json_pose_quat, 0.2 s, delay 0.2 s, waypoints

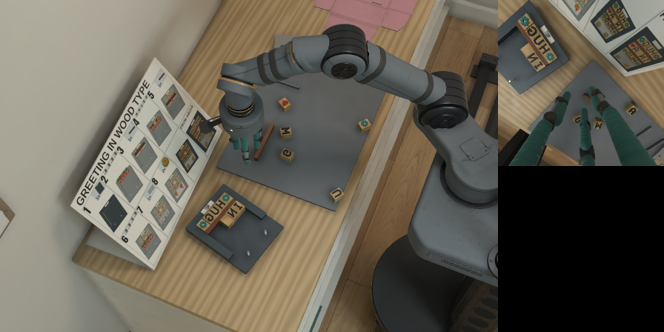R 589 81 100, -1 1 -100, 100 -7 -1, 44. Base. Camera 142 825 1644, 24 -40 -88, -91 -41 -6
{"arm": {"position": [0.589, 0.081, 0.100], "rotation": [0.004, -0.733, -0.680, -0.001], "gripper": 0.044}, "base": [0.000, 0.000, 0.000]}

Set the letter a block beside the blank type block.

{"arm": {"position": [0.627, -0.024, 0.086], "rotation": [0.003, -0.701, -0.713, -0.002]}}
